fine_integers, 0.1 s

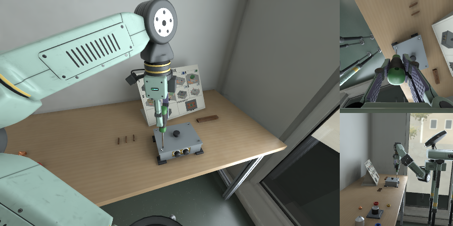R 537 -76 244, 0 0 -100, 92 -39 0, 30. Base. Head -16 37. Camera 240 -23 491, 77 -21 -61, -27 -96 0
53727,-7556,24381,26172,17340,6,3049,0,0,0,-2724,6524

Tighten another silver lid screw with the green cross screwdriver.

53830,-7184,23476,26176,17333,2,0,-1,-8,0,-2709,6524
